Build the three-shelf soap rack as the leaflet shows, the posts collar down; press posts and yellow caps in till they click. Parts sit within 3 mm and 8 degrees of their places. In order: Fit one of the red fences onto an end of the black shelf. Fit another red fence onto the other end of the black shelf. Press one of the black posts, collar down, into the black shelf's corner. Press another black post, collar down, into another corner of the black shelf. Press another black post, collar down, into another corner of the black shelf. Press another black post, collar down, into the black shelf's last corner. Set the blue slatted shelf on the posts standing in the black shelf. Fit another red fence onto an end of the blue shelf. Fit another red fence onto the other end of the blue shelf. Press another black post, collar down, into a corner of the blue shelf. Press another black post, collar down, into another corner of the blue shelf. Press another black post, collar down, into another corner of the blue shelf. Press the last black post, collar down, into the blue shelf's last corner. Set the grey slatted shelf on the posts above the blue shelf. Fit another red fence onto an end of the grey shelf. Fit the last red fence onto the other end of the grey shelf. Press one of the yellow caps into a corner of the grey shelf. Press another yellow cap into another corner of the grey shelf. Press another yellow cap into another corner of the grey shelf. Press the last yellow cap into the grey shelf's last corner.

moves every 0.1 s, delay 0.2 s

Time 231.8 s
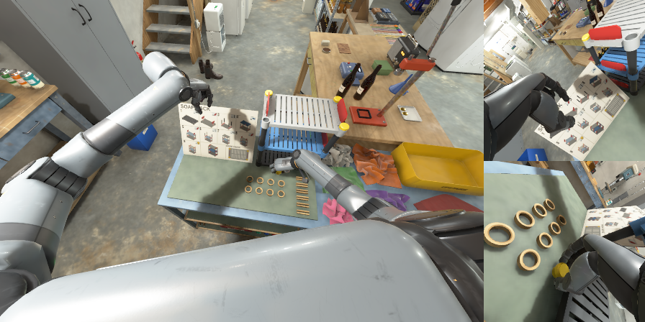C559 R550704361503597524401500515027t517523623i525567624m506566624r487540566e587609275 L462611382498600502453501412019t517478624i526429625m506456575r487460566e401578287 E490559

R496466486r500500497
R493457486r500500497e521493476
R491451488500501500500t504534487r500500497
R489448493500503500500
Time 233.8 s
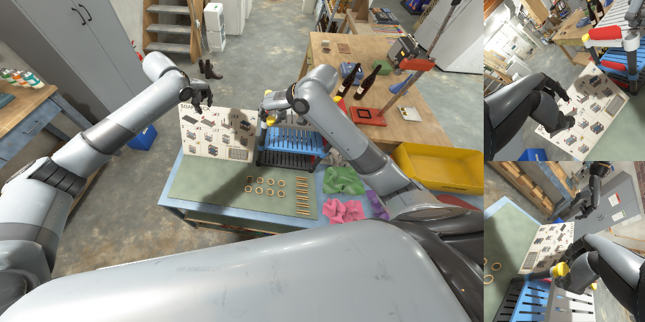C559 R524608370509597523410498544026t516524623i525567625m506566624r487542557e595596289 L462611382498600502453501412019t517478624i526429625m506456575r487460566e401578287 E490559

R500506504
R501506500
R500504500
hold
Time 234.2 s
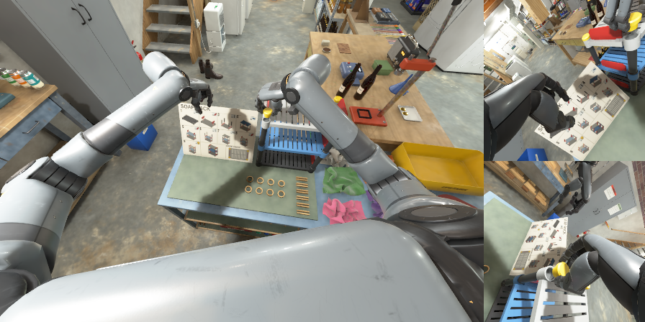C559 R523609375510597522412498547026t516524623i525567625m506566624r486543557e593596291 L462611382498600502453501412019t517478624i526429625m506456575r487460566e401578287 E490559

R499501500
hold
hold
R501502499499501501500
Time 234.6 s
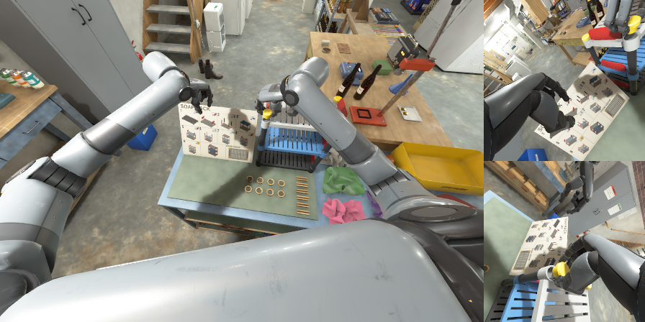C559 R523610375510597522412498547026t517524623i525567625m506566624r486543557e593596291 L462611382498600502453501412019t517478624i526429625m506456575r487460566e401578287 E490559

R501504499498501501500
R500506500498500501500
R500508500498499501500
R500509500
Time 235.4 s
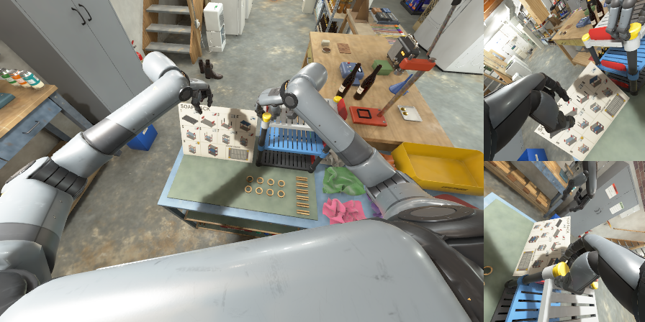C559 R523615375508598519412498547026t516524623i525567625m506566624r486543557e592598289 L462611382498600502453501412019t517478624i526429625m506456575r487460566e401578287 E490559

R500512499
hold
Rt505534487
R501507500
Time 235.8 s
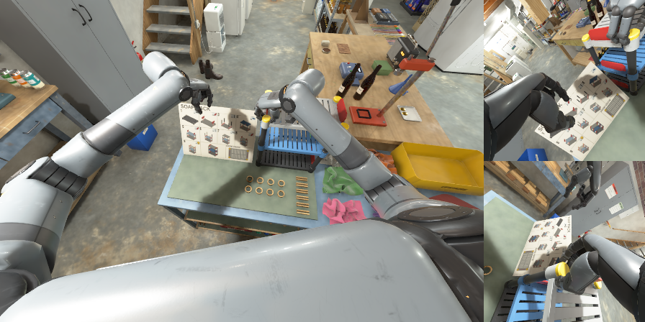C558 R523618376508598520412497547026t516524623i525567625m506566625r486543557e592599289 L462611383498600502453501412019t517478624i526429625m506456575r487460566e401578288 E490559

R501502500
R501499500
R500495499
R500494499
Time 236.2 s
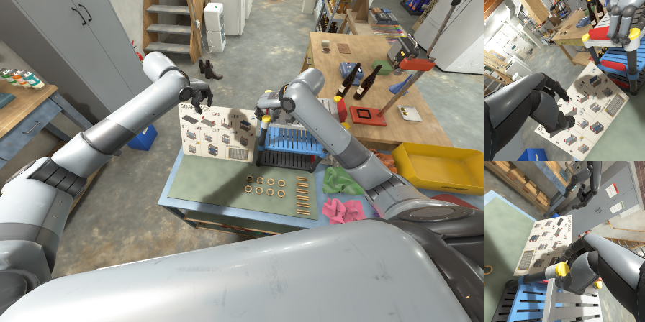C559 R523618375508598519412498547026t515524623i525566625m506566625r486543557e592598288 L462611382498600502453501412019t517478624i526429625m506456575r487460566e401578287 E490559

R500493499
hold
hold
hold
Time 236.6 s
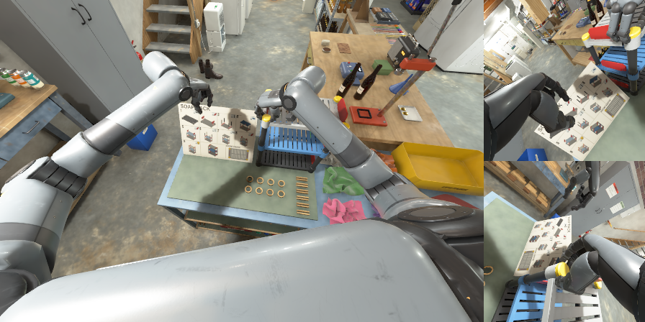C559 R523616375508598519412498547026t516524623i525567625m506566625r486543557e592598289 L462611382498600502453501412019t517478624i526429625m506456575r487460566e401578287 E490559

R500501499t502518496i499491498m500491497
R500504499t499500500i500499500m500499500
R500503499t500499500i500501500m500501500
Rt500499500i500502500m500501500
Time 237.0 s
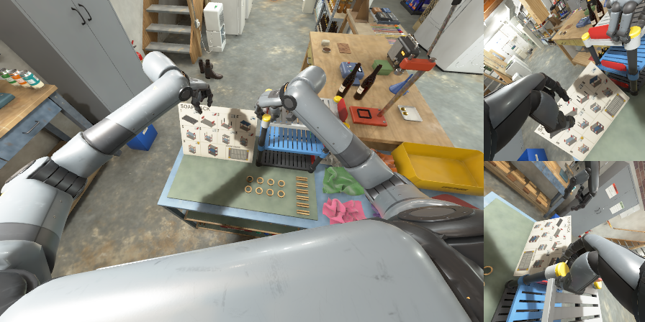C559 R523617375508598519412498547028t515522623i525567625m506567625r486543557e592598289 L462611382498600502453501412019t517478624i526429625m506456575r487460566e401578287 E490559

Rt500499499m500502499
R500497499t500498499i500502499m500502499
R500494499t501494500i501508500m500509499r500499504
R500490499t501489501i501513500m500514500r500499505
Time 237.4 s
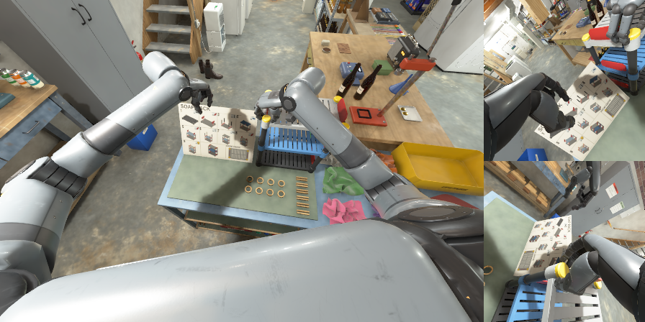C559 R523617375508598519412498547033t515521623i526570625m506570625r486543557e592598289 L462611382498600502453501412019t517478624i526429625m506456575r487460566e401578287 E490559

R500483500i501512500m500512500r500499505
R500476499r500499505
R499470495r500499504
R498469490r500499503
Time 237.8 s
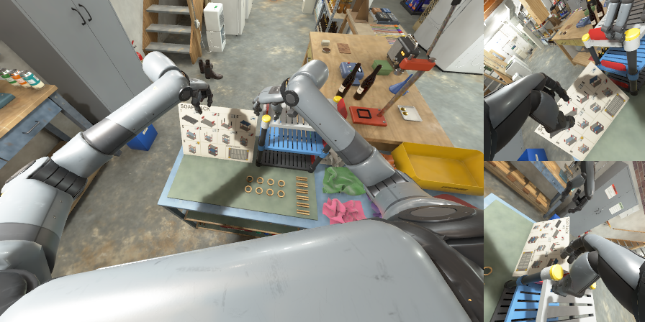C559 R523609375508598519412498547056t516510624i527583625m506583625r487541563e592596291 L462611382498600502453501412019t517478624i526429625m506456575r487460566e401578287 E490559

R496474484r500499502
R496482480499499500500
R497490484
R498496491
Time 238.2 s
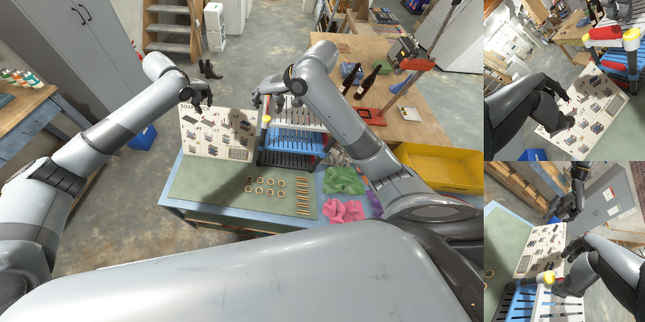C558 R521598367508598519411498546058t516509624i527584625m506584625r487540566e593594293 L462611382498600502453501412019t517478624i526429625m506456575r487460566e401578287 E490559

R499500496
R499500497
hold
R500500499
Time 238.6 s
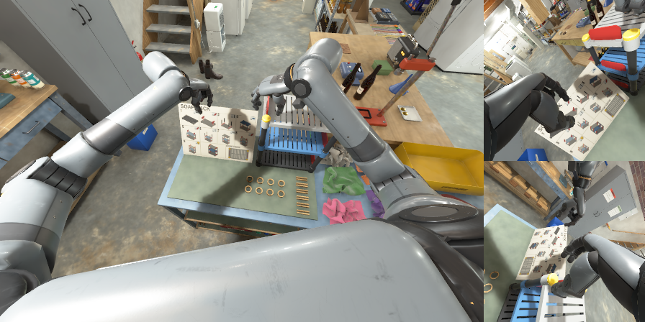C559 R521597365508598519411498546058t516509624i527584625m506584625r487540566e594594292 L462611382498600502453501412019t517478624i526429625m506456575r487460566e401578287 E490559

hold
hold
hold
hold
hold
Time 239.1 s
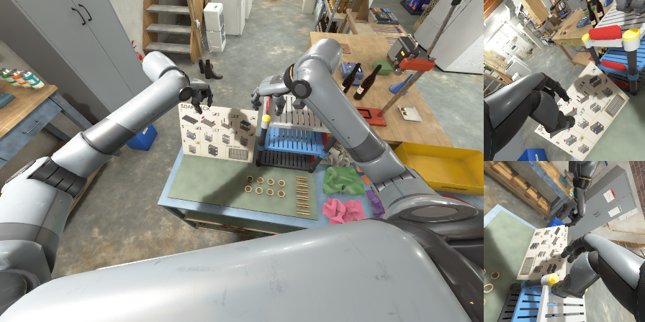C558 R521597365508598518411499546058t516509624i527584625m506584625r487540566e594594292 L462611382498600502453501412019t517478624i526429625m506456575r487460566e401578287 E490559

hold
hold
hold
hold
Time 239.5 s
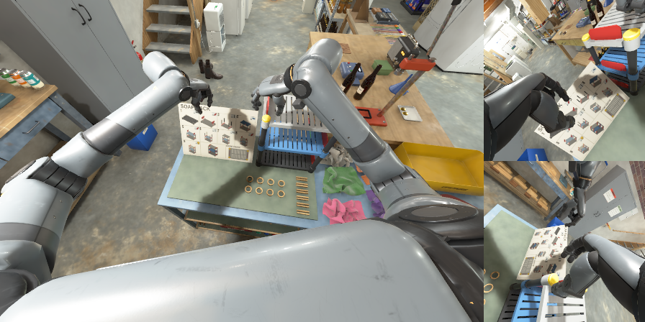C559 R521597365508598518411499546058t516509624i527584625m506584625r487540566e594594292 L462611382498600502453501412019t517478624i526429625m506456575r487460566e401578287 E490559

hold
hold
hold
hold
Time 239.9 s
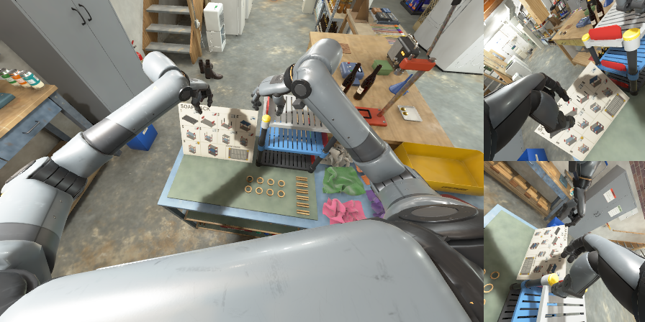C559 R521597365508598518411499546058t516509624i527584625m506584625r487540566e594594292 L462611382498600502453501412019t517478624i526429625m506456575r487460566e401578287 E490559

done
